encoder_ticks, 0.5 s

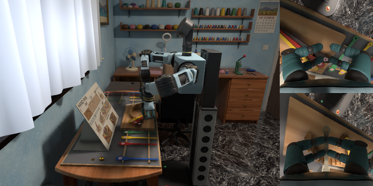R joints 95 33 -109 126 86 -69 -25, 313 -49 94, -6 10 -99, -46 88 11, 1, tips 19 -9 109, 19 9 108, -19 9 108, -19 -9 108. L joints 95 62 -118 140 72 -72 12, 304 183 69, 1 -2 -100, -37 93 -2, 13, tips 19 15 109, 19 -15 109, -19 -15 109, -19 15 109. Torso joints 684. Base. Camera 320 1376 662, 3 -95 -32, -100 -3 1
3124,2426,808,3487,3032,1265,1761,1,19,-9,109,19,9,108,-19,9,108,-19,-9,108,3126,2751,705,3637,2872,1230,2180,13,19,15,109,19,-15,109,-19,-15,109,-19,15,109,684,0,0,2048

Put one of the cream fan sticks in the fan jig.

3072,2196,862,3286,3073,1256,1650,0,19,-7,108,19,6,106,-19,5,106,-19,-5,106,3129,3020,651,3637,2874,1299,1672,14,19,15,109,19,-15,109,-19,-15,109,-19,14,109,684,0,0,2048
